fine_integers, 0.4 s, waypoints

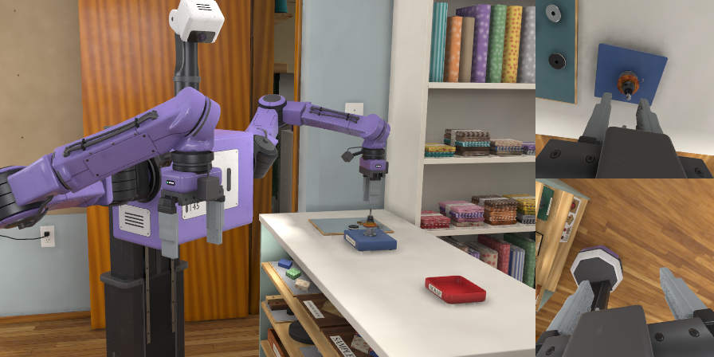R 415 -355 231, 0 0 -100, 0 -100 0, 94. L 272 553 143, -1 0 -100, 75 -66 -1, 37. Base. Camera 1087 -1041 506, -59 79 -17, 80 61 1
41508,-35535,23148,-31402,7,13,9400,27154,55325,14315,-28613,-12838,122,3672,0,0,0

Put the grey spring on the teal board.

41469,-35539,23167,-31398,8,11,9400,27607,54871,13901,-28665,-12847,66,3672,-1,0,1
